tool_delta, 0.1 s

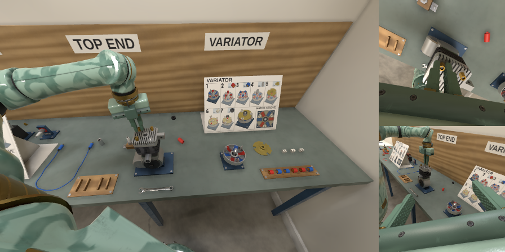R 333 211 73, -77 12 63, 56 -36 75, 110. L -184 341 342, 0 100 1, 94 0 34, 9. Base. Camera 564, 0 70 71, 100 0 0

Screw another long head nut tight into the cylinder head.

R500500500 L500501500500500558491 B500500500
